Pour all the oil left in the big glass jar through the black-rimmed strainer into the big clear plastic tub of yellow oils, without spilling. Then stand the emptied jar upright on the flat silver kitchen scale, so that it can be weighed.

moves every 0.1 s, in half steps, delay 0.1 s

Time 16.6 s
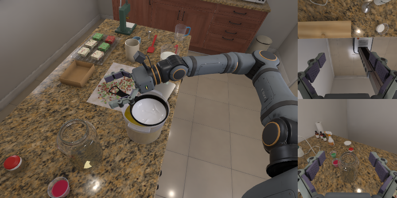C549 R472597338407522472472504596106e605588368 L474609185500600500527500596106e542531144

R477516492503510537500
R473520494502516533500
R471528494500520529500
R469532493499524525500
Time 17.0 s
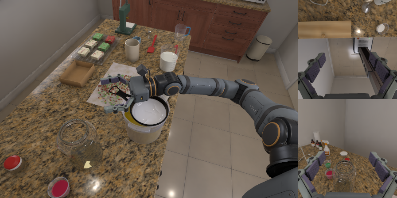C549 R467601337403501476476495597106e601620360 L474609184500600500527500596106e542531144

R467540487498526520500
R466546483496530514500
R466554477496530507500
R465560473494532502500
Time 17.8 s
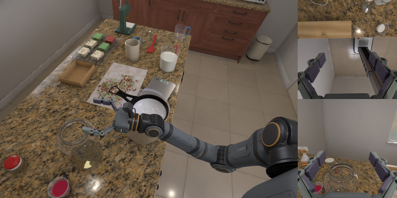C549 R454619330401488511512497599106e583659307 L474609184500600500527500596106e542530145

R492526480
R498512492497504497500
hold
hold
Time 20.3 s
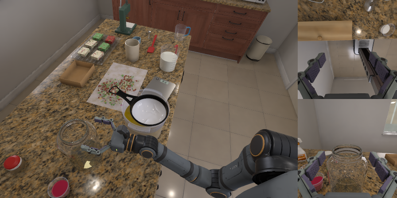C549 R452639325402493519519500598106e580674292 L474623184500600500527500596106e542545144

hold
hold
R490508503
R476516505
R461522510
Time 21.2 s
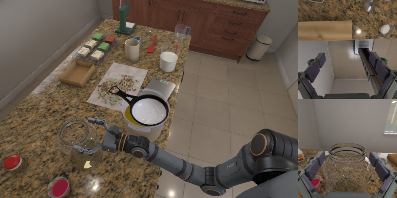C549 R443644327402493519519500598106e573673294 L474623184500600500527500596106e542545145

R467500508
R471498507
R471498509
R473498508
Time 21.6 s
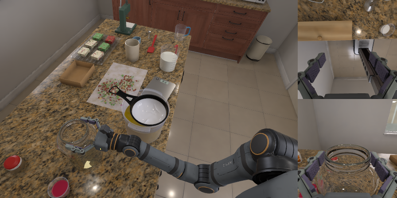C549 R436645328402493519519500598106e567671296 L474623184500600500527500596106e542545144

R477498507
R487498504
hold
hold
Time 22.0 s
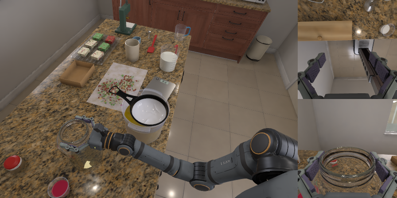C549 R431645329402493519519500598106e563670297 L474623184500600500527500596106e542545144

hold
R502498501500500500460
R502498501500500500460
R502498501500500500460
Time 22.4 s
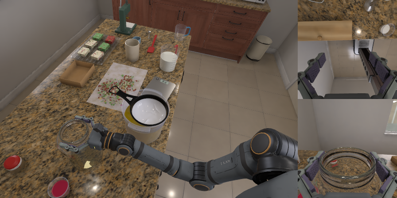C549 R431644329402493519519500598106e563670297 L474623184500600500527500596106e542545144

R502498501500500500460
R502498501500500500490
R502498501500500500490
R502498501500500500490
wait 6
R502494501 L502494501
R502484501e498486501 L502484501e497484503
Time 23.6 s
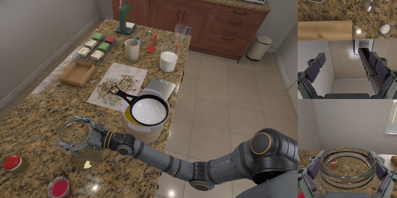C549 R431645329402493519519500598101e563669297 L474623184500600500527500596106e542545144

R502468501e498468501 L504468501e497468503
R502446501e496452501 L504452499e497454503
R506424500e492446502 L508438498e500444506
R508418498e490444503 L510436497e500442508
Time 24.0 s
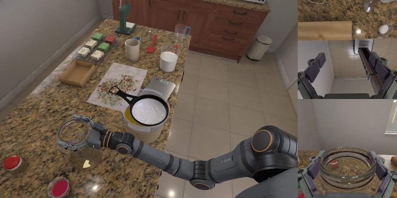C549 R430642330402493519519500598101e563665297 L473619185500600500527500596106e543541144

R508422498500500500500e490444503 L510438497e499442511
R506432498e492446502 L508446498e495444510
R502442501e495448504 L504450499e494446508
R502446501e495448504 L504454499e494448506
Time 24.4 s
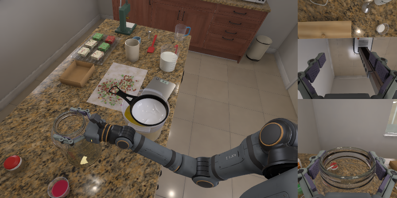C549 R431629329402493519519500598101e563656297 L474608184500600500527500596106e544531145

R504446501e495448504 L504452499e494448506
R506444498e496448501 L508450498e495448506
R508442498e494448502 L508448498e496446507
R506446498e494448502 L508452498e493448504
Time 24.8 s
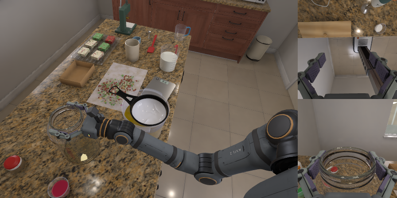C549 R431621330402494519519500598101e563647297 L473600184500600500527500596106e543523145

R506460498e497454503 L508466498e489456503
hold
R504490501
hold
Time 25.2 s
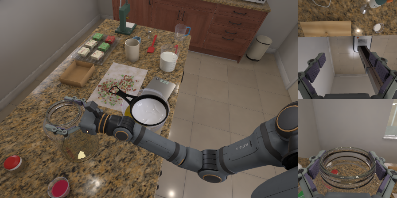C549 R431615329402493519519500598101e563640297 L474593184500600500527500596106e543516144

hold
hold
hold
R516476506501504504500
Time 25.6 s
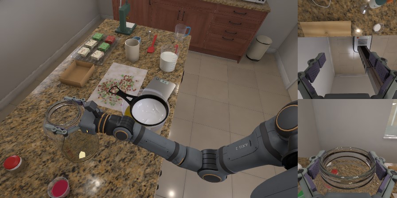C549 R431615330402493519519500598101e563640297 L474593184500600500527500596106e543516144

R527460515502508508500 L506496498
R543440525505512515500
R555428531506516519500
R566412539509518524500
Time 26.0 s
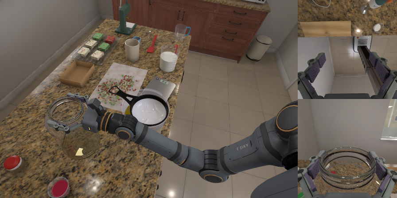C549 R434611332403490523523500597101e565640297 L473593184500600500527500596106e543516144

R573404543512520526500
R574402544516520526500
R573406543518520524500
R571412541519520521500
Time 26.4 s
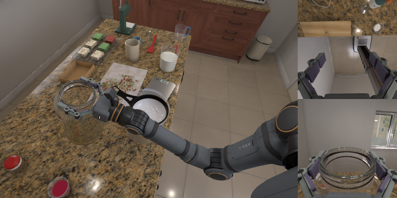C549 R446596339409475532534497594101e570642300 L474593184500600500527500596106e543516144

R568418540520520519500 L506498498
R568420540523520522500
R568426540524520518500
R573432543526520517500
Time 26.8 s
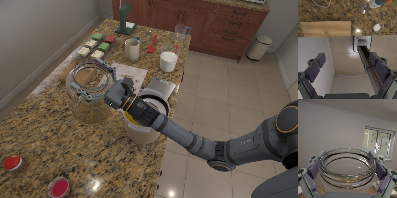C549 R457583347417460538545491589101e576643308 L474593184500600500527500596106e543516144

R576432544531520518500
R580436549532522517500
R581446553534524515500
R583452552538524516500
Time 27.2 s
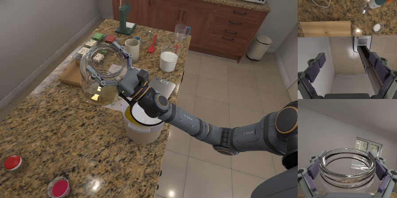C549 R468574354424448539554483582101e585640323 L474593184500600500527500596106e543516144

R581458553543524516500
R578472552542526514500
R575484548543526512500
R572494545543526512500
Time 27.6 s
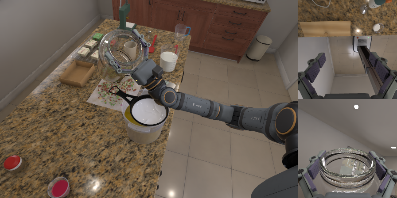C549 R483568365434434536567470568101e599628343 L474593185500600500527500596106e543516144

R569498542545526509500
R566504539546526507500
R562510533545528505500
R561516530547526504500
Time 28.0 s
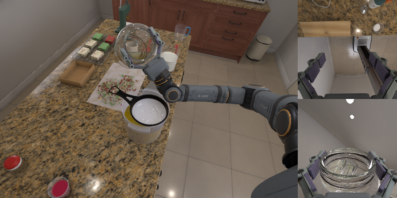C549 R494570374441425531577459549101e610611355 L474593185500600500527500596106e543516144

R556520525546528501500
R549526517545528497500
R543530510545530497500
R539534503544528493500
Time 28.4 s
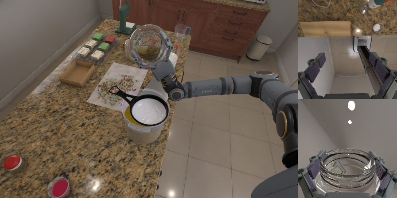C549 R503577379444421524582450526101e614601359 L474593185500600500527500596106e542516144

R530540497541530490500
R522542491539530484500
R517540487538526482500
R512540486535524479500
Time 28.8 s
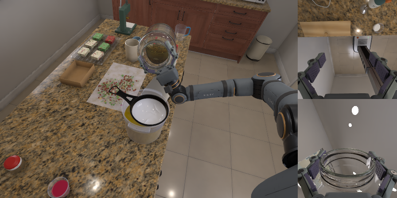C549 R508586380443420520582442501101e616603358 L474593185500600500527500596106e542516144

R507538483531520478500
R504532484528516477500
R502530485527514477500
R499528484527510477500
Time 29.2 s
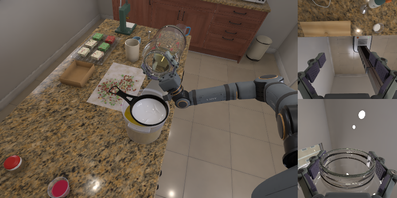C549 R510595379437425519573434482101e619603356 L474593185500600500527500596106e542515144

R497528484525508478500
R497526484524508476500
R498526486522508477500
R498526486523508478500
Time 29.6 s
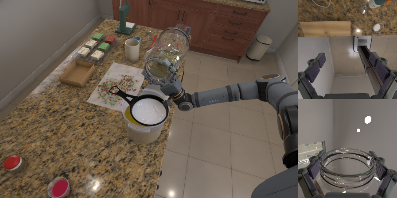C549 R510601377430430518564429472101e621602356 L474593185500600500527500596106e542515144

R496526487523506478500
R496526487523508478500
R494526487523506478500
R494524487523506478500
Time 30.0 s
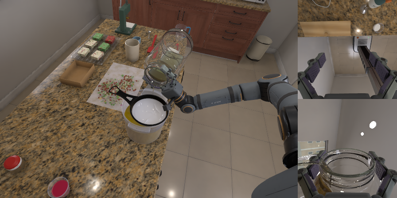C549 R509607376425436517556425465101e622602356 L474593185500600500527500596106e542515144

R495524489523504478500
R494522487523506478500
R494522487521504479500
R494520487521504479500
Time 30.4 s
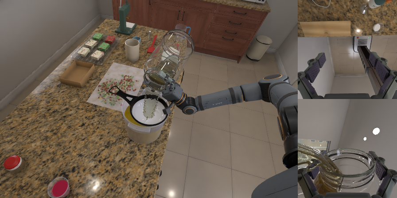C549 R509613374420443515547423457101e623602355 L474593185500600500527500596106e542515144

R494520487521504479500
R494518487521504479500
R495518489521502479500
R495516489519502482500
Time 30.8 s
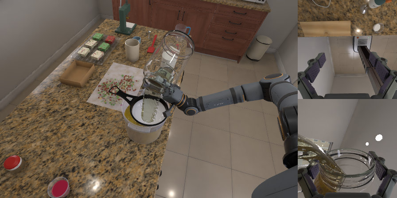C549 R508618373415449514538422450101e624601355 L474593185500600500527500596106e542515144

R495516489521502481500
R494514487523502480500
R494514487527502479500
R494514487527500479500
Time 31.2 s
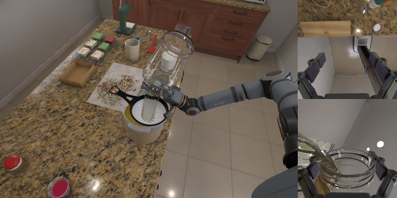C549 R507621372411456512530423444101e623598357 L474593185500600500527500596106e542515144

R494514487525500480500
R492516488525502480500
R492516486527502479500
R492514488525500480500
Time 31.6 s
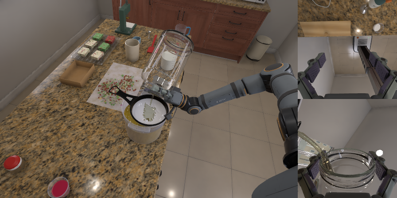C549 R506625370407464508523428435101e622593360 L474593185500600500527500596106e542515144

R494510487522500483500
hold
R496502493
R497498497509498495500
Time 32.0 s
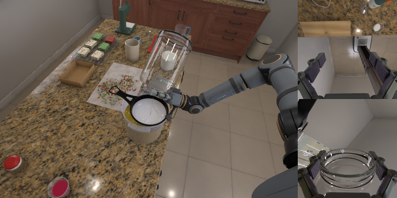C549 R505627369405471506517433428101e618586363 L474593185500600500527500596106e542515144

R499498496
R499496496509500495500
hold
hold
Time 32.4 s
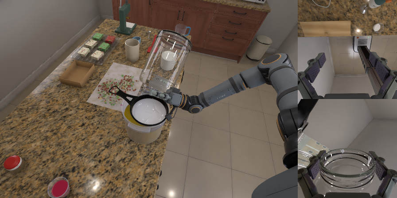C549 R505627369404471505517433428101e618586363 L474593185500600500527500596106e542515144

R496500495509500495500
hold
hold
hold
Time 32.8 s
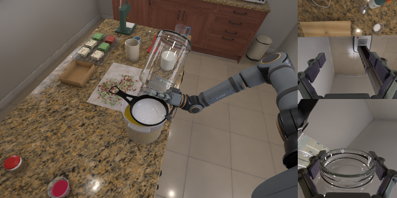C549 R505627369404471504517433427101e618586363 L474593185500600500527500596106e542515144

hold
hold
R496498493
R493500492
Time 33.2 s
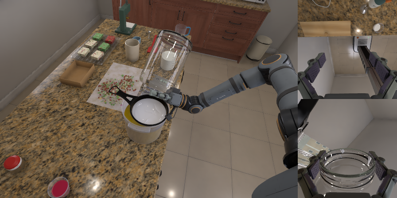C549 R505627369404471505517433427101e618587363 L474593185500600500527500596106e542515144

R495500491
R498498492
hold
hold
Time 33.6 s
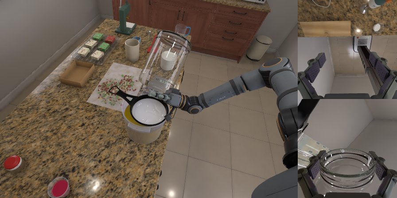C549 R505628369404471505516433427101e620589362 L474593185500600500527500596106e542515144

hold
hold
R499492498504500499500
R500486500499500502500
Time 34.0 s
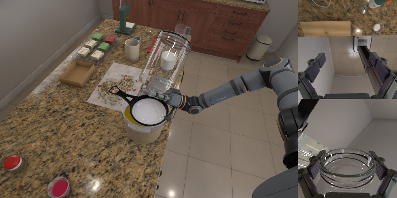C549 R505628368404471505517433427101e620589362 L474593185500600500527500596106e542515144

R503478503494500506500
R506474506491500511500
R507470510486498515500
R510464512483496520500
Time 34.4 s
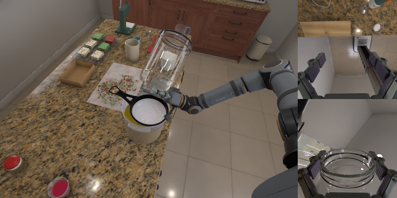C549 R505625370406466507521429433101e621591361 L474593185500600500527500596106e542515144

R513460515482496522500
R518458518483496526500
R523458520483494528500
R527458521486492529500
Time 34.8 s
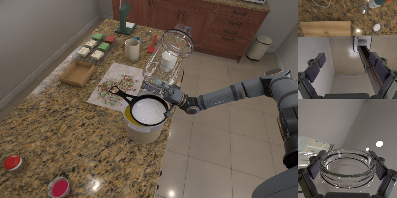C549 R508619373413452512535423447101e623598357 L474593185500600500527500596106e542515144

R532460522486490529500
R534460523488488529500
R537464524488486529500
R535466525490484528500
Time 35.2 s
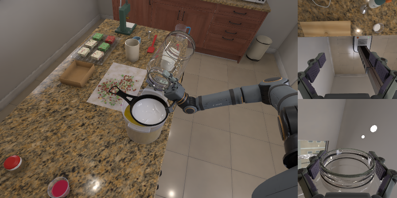C549 R513613378424436515555426462101e623605353 L474593185500600500527500596106e542515144

R534470523489482526500
R532472524489480526500
R530474524489478524500
R527476525487478521500
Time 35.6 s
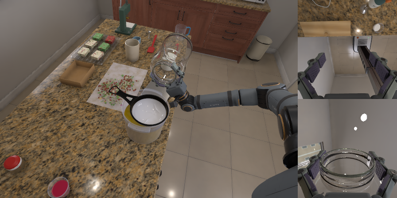C549 R519608384436425516573434480101e622609351 L474593185500600500527500596106e542515144

R525478526484476517500
R523480528481476514500
R520484532481476512500
R516486533480476510500
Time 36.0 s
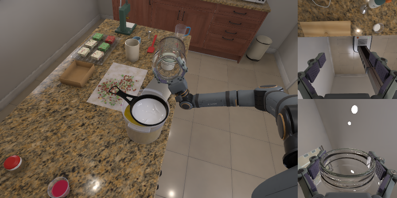C549 R524606389445419519583444503101e621611351 L474593185500600500527500596106e542515144

R515490537478478509500
R512492540475480506500
R509498543474484504500
R506498546472484504500
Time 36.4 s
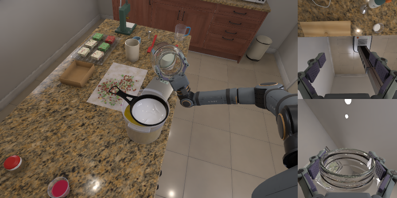C549 R526606396446420527584452524101e621608353 L474593185500600500527500596106e542515144

R505504551472488504500
R502508554469492501500
R500512556467496502500
R497514559466496500500
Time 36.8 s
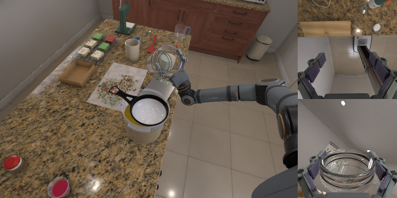C549 R527609407445428542582463545101e621606354 L474593185500600500527500596106e542515144

R497518559466500500500
R496520562466502498500
R496524562464504498500
R496526562462504499500
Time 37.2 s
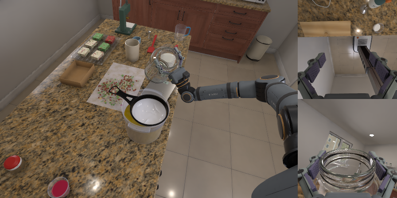C549 R526615419444442559581476554101e620603356 L474593185500600500527500596106e542515144

R495526560464506498500
R496528556465508496500
R496526549467508495500
R498522542471508494500
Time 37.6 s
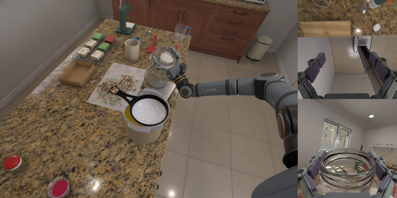C549 R524621431445459573582489556101e618602357 L474593185500600500527500596106e542515144

R498518536475508493500
R501516531479508494500
R501514525483506493500
R502514520486506494500
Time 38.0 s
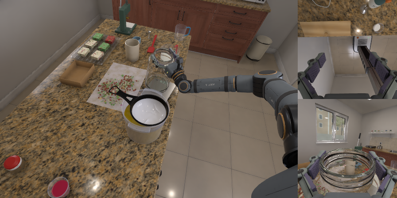C549 R523627439448476582585495553101e616600359 L474593185500600500527500596106e542516144

R505516515490508495500
R503516510493508496500
R503510503
R501500498498502499500
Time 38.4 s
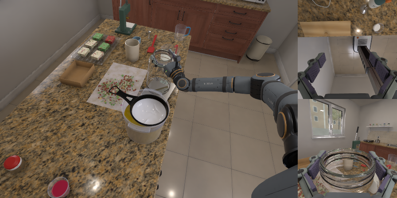C549 R524631443451483586587496549101e615604358 L474593185500600500527500596106e542516144

hold
R503490495496500501500
R503490495497500503500
R503490495497500503500
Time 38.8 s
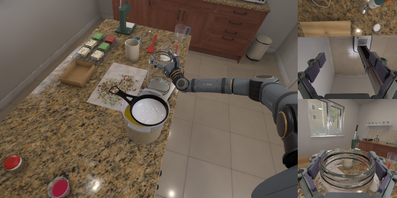C549 R524633444452485586588497548101e615605357 L474593185500600500527500596106e542516144

hold
R503490495498500501500
hold
R503490495498500501500
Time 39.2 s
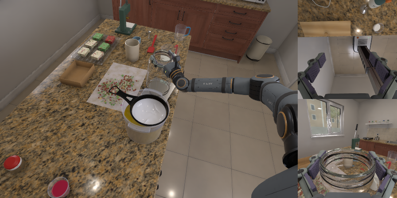C549 R524633444452486587588499548101e615604358 L474593185500600500527500596106e542516144

hold
hold
hold
hold
